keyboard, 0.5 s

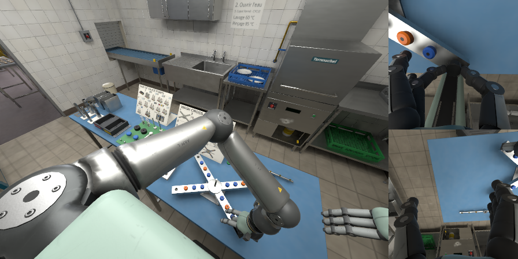R 449 451 51, 0 100 0, -86 0 50, 126, tips 0 -75 145, 23 74 147, 0 74 147, -23 74 147. L 199 699 111, -8 100 5, 79 9 -61, 22, tips 0 21 144, 23 -78 145, 0 -18 146, -23 -78 145. Base. Head 30 43. Camera 786, 0 69 73, 100 0 0

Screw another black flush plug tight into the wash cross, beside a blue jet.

L> r3 q25 z4 thumb 0 13 3 index 0 -2 0 middle 0 -17 5
